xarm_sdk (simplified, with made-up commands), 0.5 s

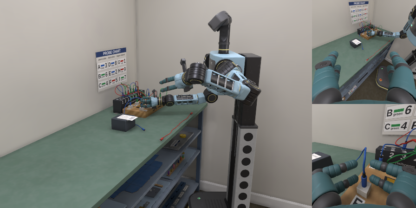R 581 -256 101, 100 8 -5, 8 -100 -1, 22, tips 18 -19 109, 19 19 109, -19 19 109, -19 -19 109. L 362 462 392, 31 -86 -40, -94 -34 0, 112, tips 19 66 131, 19 -66 131, -19 -66 131, -19 66 131. Base. Camera 443 1759 685, 1 -96 -28, -100 -1 0
right.set_servo_cartesian([581.2, -256.4, 100.6, -174.6, -86.8, -0.7])
right.set_gripper_position(164)
right.move_thumb(18.5, -19.1, 108.9)
right.move_index(18.6, 18.6, 109.3)
right.move_middle(-18.6, 18.8, 109.1)
right.move_ring(-18.6, -19.5, 109.3)
left.set_servo_cartesian([361.9, 461.5, 391.5, -179.6, -66.1, -70.4])
left.set_gripper_position(850)
left.move_thumb(18.6, 66.0, 131.1)
left.move_index(18.6, -66.1, 131.1)
left.move_middle(-18.6, -66.1, 131.1)
left.move_ring(-18.6, 66.1, 131.0)
base.move(0.0, 0.0, 0.0)

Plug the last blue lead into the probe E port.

right.set_servo_cartesian([555.5, -257.3, 119.2, -175.1, -86.9, -0.2])
right.set_gripper_position(159)
right.move_thumb(18.5, -18.6, 108.8)
right.move_index(18.6, 19.6, 109.5)
right.move_middle(-18.6, 19.7, 109.3)
right.move_ring(-18.6, -19.1, 109.2)
left.set_servo_cartesian([361.6, 461.8, 391.5, -179.6, -66.2, -70.4])
left.move_thumb(18.6, 66.1, 131.0)
base.move(-0.1, -0.1, 0.0)
